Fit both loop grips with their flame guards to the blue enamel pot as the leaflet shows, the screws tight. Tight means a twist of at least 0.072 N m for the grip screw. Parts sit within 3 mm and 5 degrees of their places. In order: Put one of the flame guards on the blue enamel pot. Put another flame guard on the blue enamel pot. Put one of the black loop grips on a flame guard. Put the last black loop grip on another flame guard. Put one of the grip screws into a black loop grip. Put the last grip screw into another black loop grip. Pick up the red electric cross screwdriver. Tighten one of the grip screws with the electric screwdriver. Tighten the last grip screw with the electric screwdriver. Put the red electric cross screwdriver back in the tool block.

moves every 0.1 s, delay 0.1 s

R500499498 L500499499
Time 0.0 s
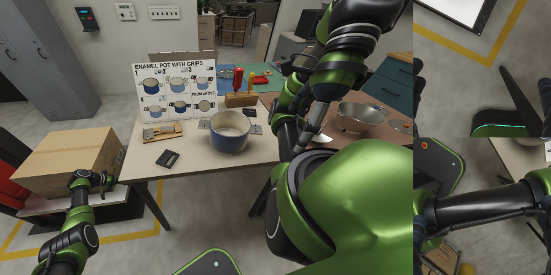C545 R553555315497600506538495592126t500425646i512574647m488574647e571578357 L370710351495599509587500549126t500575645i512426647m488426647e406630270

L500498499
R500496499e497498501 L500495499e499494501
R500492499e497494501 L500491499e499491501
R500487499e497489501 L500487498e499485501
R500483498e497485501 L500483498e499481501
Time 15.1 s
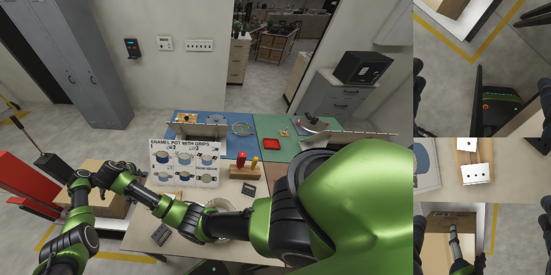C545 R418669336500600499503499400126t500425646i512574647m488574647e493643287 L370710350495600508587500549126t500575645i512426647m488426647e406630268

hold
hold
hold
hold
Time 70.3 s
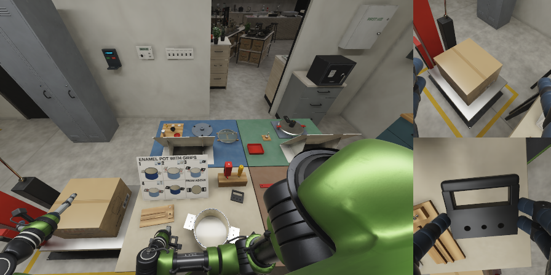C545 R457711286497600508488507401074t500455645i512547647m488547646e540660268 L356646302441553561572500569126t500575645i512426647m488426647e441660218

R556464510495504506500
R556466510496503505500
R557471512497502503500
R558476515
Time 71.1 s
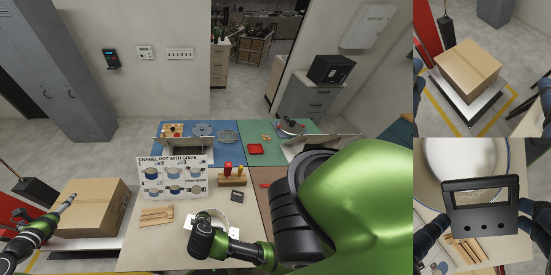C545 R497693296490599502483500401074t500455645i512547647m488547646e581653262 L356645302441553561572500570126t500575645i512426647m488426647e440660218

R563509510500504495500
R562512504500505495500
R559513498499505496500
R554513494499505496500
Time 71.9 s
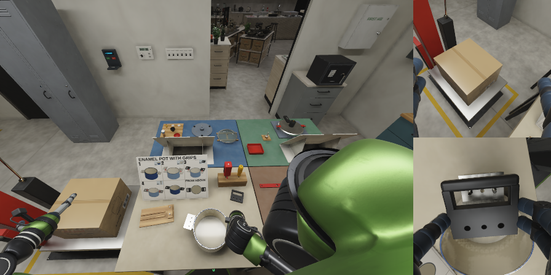C545 R533700297499600500474500404074t500455645i512547647m488547646e596633229 L356645302441553561572500570126t500575645i512426647m488426647e440660219

R502500500
hold
hold
hold
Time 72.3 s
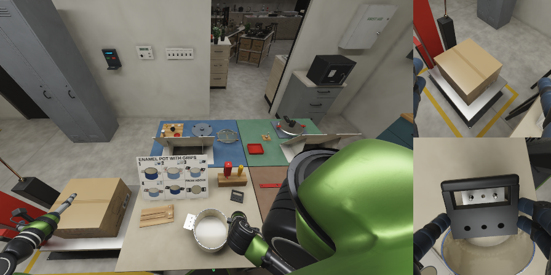C545 R534701297500600500473500404074t500455645i512547647m488547646e596632226 L356645302441553561572500570126t500575645i512426647m488426647e440660218

hold
R505506498499500501500
R509512497
R511519496499501501500
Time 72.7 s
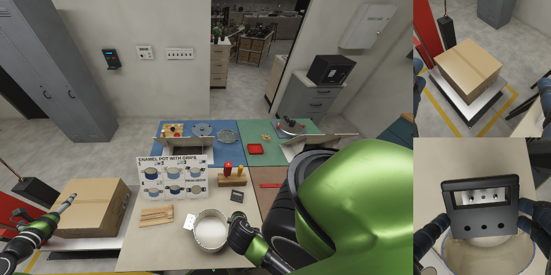C545 R535702297499600500473499404074t500455645i512547647m488547646e595632225 L356645302441553561572500570126t500575645i512426647m488426647e440660218

R510521496499500501500
R507519497
R504515499500500501500
R501508500
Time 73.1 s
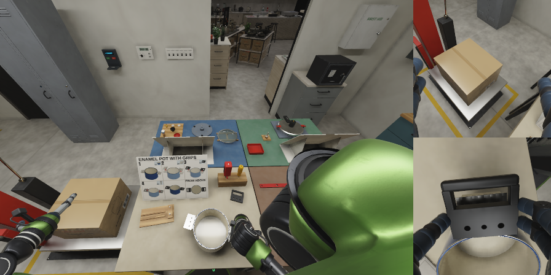C545 R538709296498600498473498404074t500455645i512547647m488547646e588630216 L356645302441553561572500570126t500575645i512426647m488426647e440660219

hold
hold
hold
hold
R500502499
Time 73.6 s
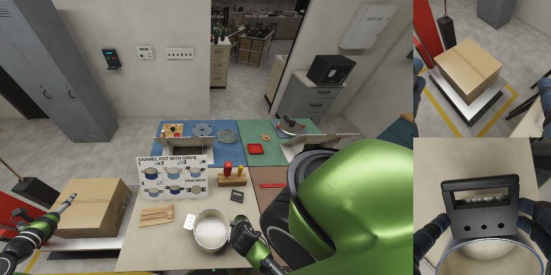C545 R538710296498600499473498404074t500455645i512547647m488547646e587630215 L356645302441553561572500570126t500575645i512426647m488426647e440660218

R500504500
R500506500
R500506500
hold
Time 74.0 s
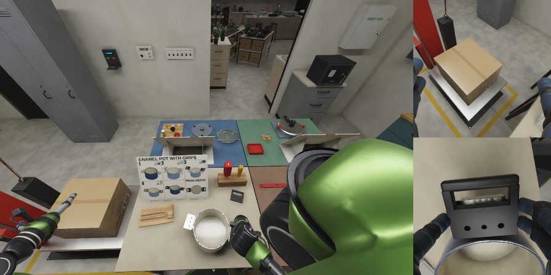C545 R538712296498600499473498404074t500455645i512547647m488547646e587631216 L356645302441553561572500570126t500575645i512426647m488426647e440660219

hold
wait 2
R500503500
R500506500
R501506500
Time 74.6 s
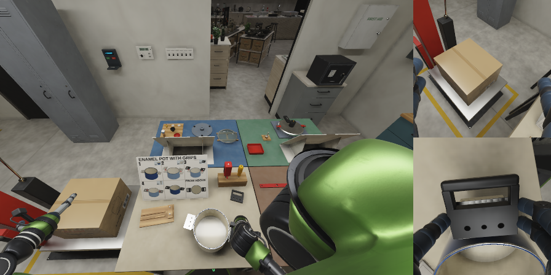C545 R538713296498600499473498404074t500455645i512547647m488547646e587631216 L356645302441553561572500570126t500575645i512426647m488426647e440660219

R501503499
hold
hold
hold
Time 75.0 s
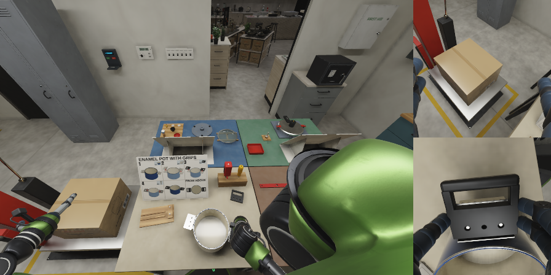C545 R538714296498600499473498404074t500455645i512547647m488547646e587631216 L356645302441553561572500570126t500575645i512426647m488426647e440660219

Rt500509500i500492500m500492500
Rt500499500i500499500m500500501
Rt500499500i500502500m500502500
Rt500498500i500503500m500503500
Rt500497500i500504500m500504500
Rt500491500i500507500m500507500
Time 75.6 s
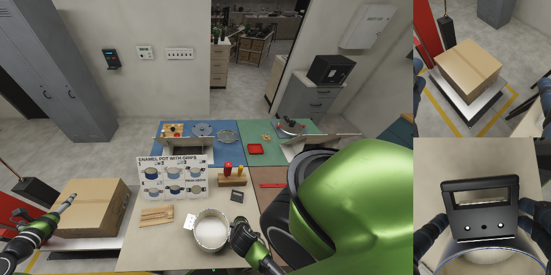C545 R538714296498600499473498404079t500453645i512549647m488549647e587631216 L356645302441553561572500570126t500575645i512426647m488426647e440660219

R500500500t500490500
Rt500493500
hold
hold
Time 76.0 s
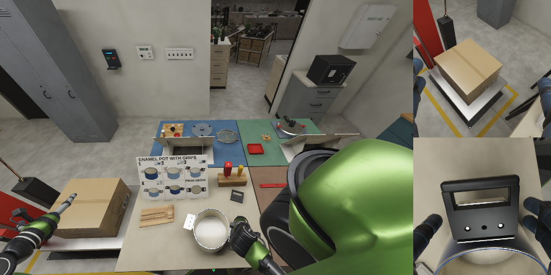C545 R538714296498600499473498404094t500443645i512555647m488555647e586631216 L356645302441553561572500570126t500575645i512426647m488426647e440660219

R500496500
R500490500
R501481500
R501474499
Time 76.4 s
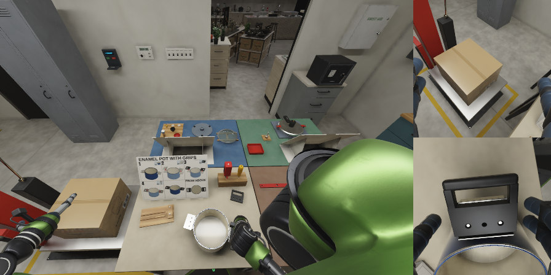C545 R538712296498600499473498404095t500443645i512556647m488556647e587631216 L356645302441553561572500570126t500575645i512426647m488426647e440660219

R500472499
R500475500
R500482500
hold
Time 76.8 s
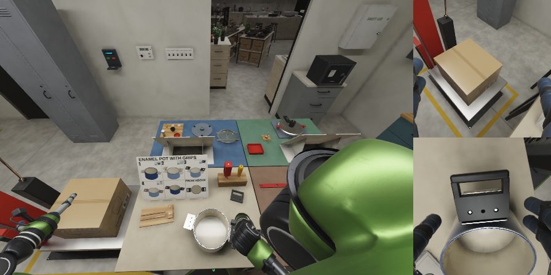C545 R538703296498600499473498404095t500443645i512556647m488556647e588629215 L356645302441553561572500570126t500575645i512426647m488426647e440660219

hold
hold
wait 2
R502498506501504497500
R504497514502508494500
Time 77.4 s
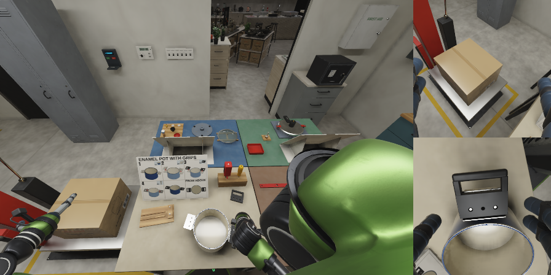C545 R538702296498600499473498404095t500443645i512556647m488556647e588629214 L356645302441553561572500570126t500575645i512426647m488426647e440660219

R506495526503514491500
R507494534504519489500
R506493542505525488500
R503493546505528488500
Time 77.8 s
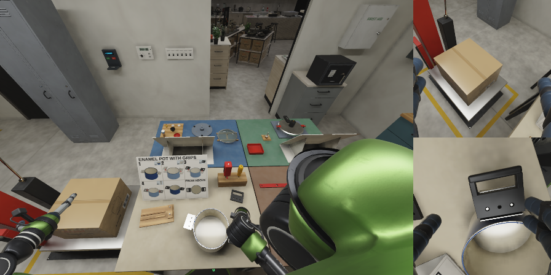C545 R540700303507600501460504409095t500443645i512556647m488556647e583636220 L356645302441553561572500570126t500575645i512426647m488426647e440660219

R500495550504531490500
R499497552503532493500
R500503553502532497500
R502510551502532500500
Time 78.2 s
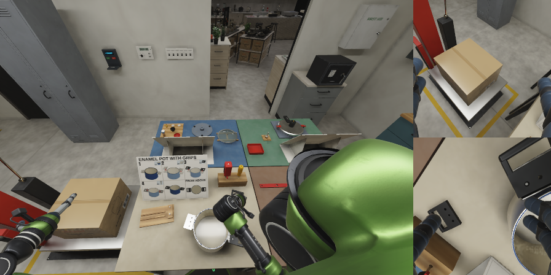C545 R541699320519598501432514428095t500443645i512556647m488556647e566651234 L356645302441553561572500570126t500575645i512426647m488426647e440660219

R505518546502532503500
R508525540503532505500
R511530534504532506500
R512532529505532507500
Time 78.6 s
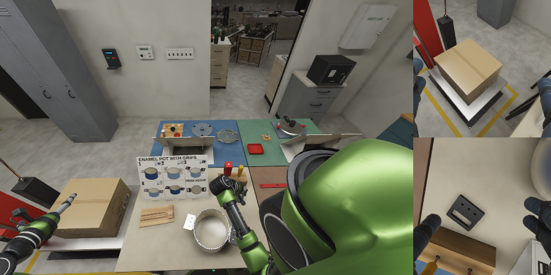C545 R542704336516599496409513460095t500443645i512556647m488556647e551659251 L356646302441553561572500570126t500575645i512426647m488426647e441660218

R514531526505531507500
R515530523504531507500
R516527521503529506500
R516523519503527505500
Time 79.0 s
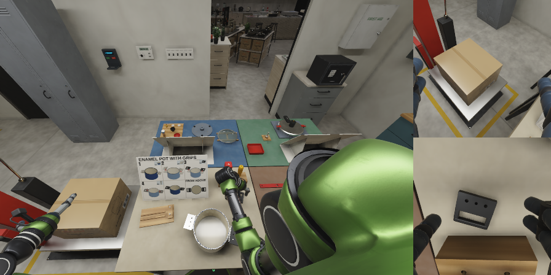C545 R546715346506600497400506498095t500443645i512556647m488556647e545660263 L356645302441553561572500570126t500575645i512426647m488426647e440660218

R514517515503522503500
R511511511502516502500
R507506506501509501500
hold
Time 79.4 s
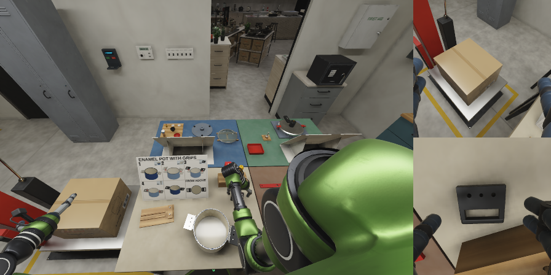C545 R551722351501600499403501526095t500443645i512556647m488556647e543660271 L356645302441553561572500570126t500575645i512426647m488426647e440660218

hold
hold
R499506498
R499514497
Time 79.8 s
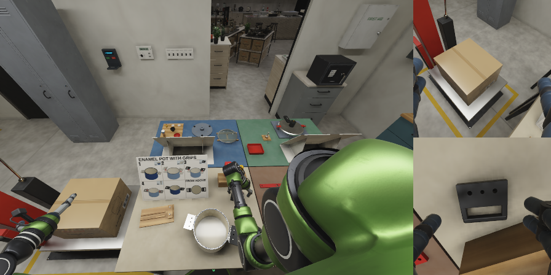C545 R552723353500600500404500529095t500443645i512556647m488556647e543660272 L356645302441553561572500570126t500575645i512426647m488426647e441660218

R499523496
R500527497
R500526498
R500522499501500501500
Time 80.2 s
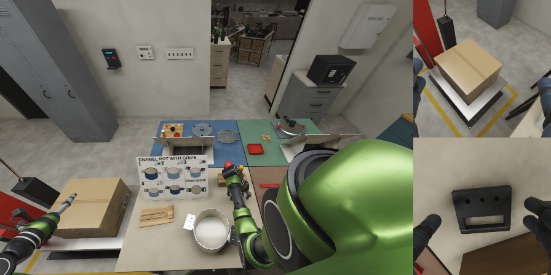C545 R552731352500600499404501529095t500443645i512556647m488556647e543660272 L356645302441553561572500570126t500575645i512426647m488426647e441660218

R500517499
R500513499
hold
hold
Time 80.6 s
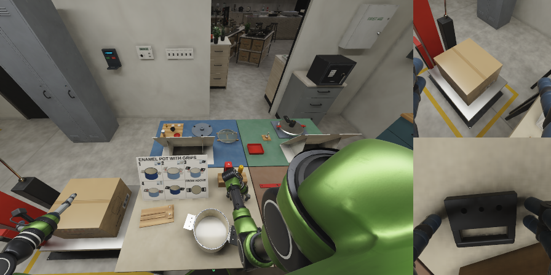C545 R551737352500600500404500529095t500443645i512556647m488556647e543660273 L356645302441553561572500570126t500575645i512426647m488426647e441660218

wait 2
Rt500506500i500495500m500495500
R501500499
Rt500506500i500495500m500495500
Rt500506500i500495500m500495500
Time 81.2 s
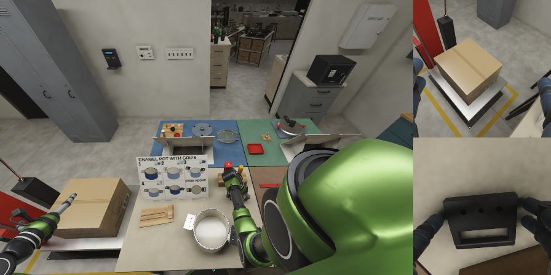C545 R551737352500600500404500529088t500447645i512552647m488552647e543660273 L356645302441553561572500570126t500575645i512426647m488426647e441660218

Rt500506500i500495500m500495500
Rt500506500i500495500m500495500
Rt500506500i500495500m500495500
Rt500504500i500497500m500498500
Rt500510500i500493500m500493500
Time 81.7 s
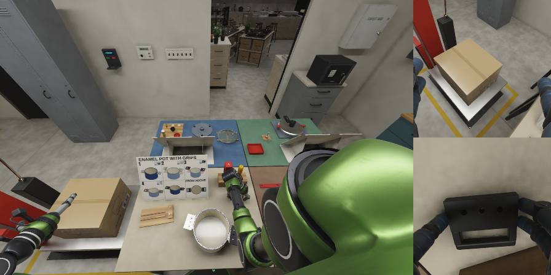C545 R551738352500600500404500529076t500454645i512547646m488547647e543660273 L356645302441553561572500570126t500575645i512426647m488426647e441660218

Rt500517499i500487500m500488500
Rt500518498i500486499m500486499
Rt500518498i500485499m500485499
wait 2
R500489499
R499478499500499500500
R492464497501495500500
R483457493502489501500
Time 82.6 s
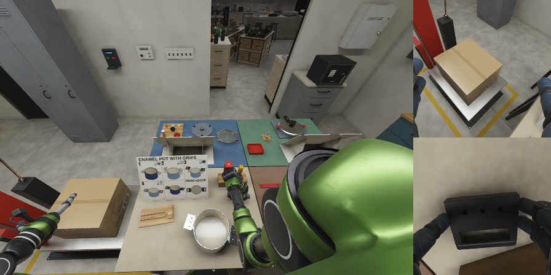C545 R551735352500600500404500529074t500455645i512547647m488547647e543660272 L356645302441553561572500570126t500575645i512426647m488426647e440660218

R469455488503480502500
R458458485503473503500
R451461483504468503500
R450462482504467503500
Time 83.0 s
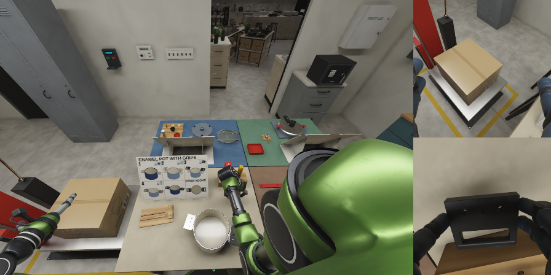C545 R542720349498600503400498509074t500455645i512547647m488547647e544660264 L356645302441553561572500570126t500575645i512426647m488426647e441660218

R450463482504466502500
R449465483503466501500
R447468485502466500500
R445472486502466499500
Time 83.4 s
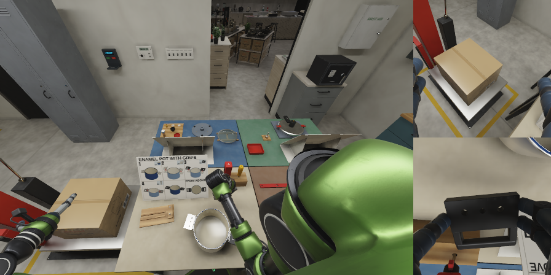C545 R525707343494600506405497470074t500455645i512547647m488547647e549660258 L356645302441553561572500570126t500575645i512426647m488426647e441660218

R442476487502466497500
R439480485501467495500
R439485479501468493500
R442489470500469492500
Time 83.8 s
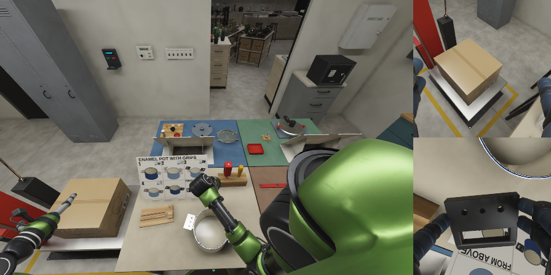C545 R505698339496600506424501435074t500455645i512547647m488547647e550660261 L356645302441553561572500570126t500575645i512426647m488426647e440660218

R453495457499470493500
R464500448498473495500
R468507448496476499500
R467511457495480502500
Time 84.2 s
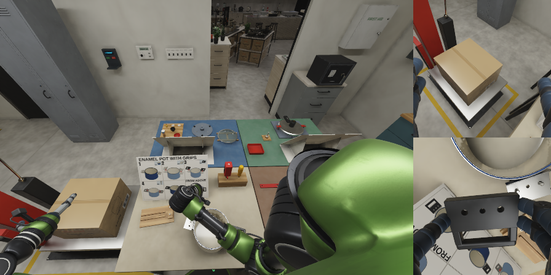C545 R488696326504600506453507412074t500455645i512547647m488547647e550660265 L356646302441553561572500570126t500575645i512426647m488426647e441660218

R468512470495486503500
R473510481495491503500
R483507491497495502500
R492503496
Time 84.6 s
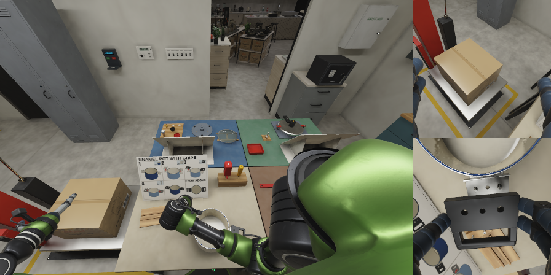C545 R476699314501600502470502404074t500455645i512547647m488547647e549660267 L356645302441553561572500570126t500575645i512426647m488426647e440660219

hold
hold
hold
hold
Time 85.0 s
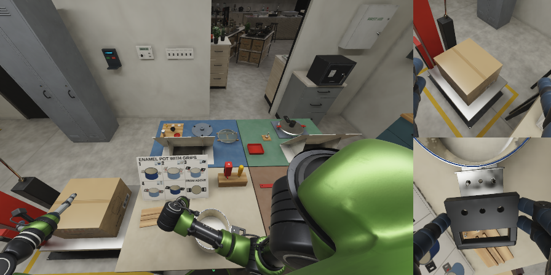C545 R474700313500600500473500404074t500455645i512547647m488547647e549660267 L356646302441553561572500570126t500575645i512426647m488426647e441660218

hold
R506505499499500501500
R511512498499500502500
R515519497
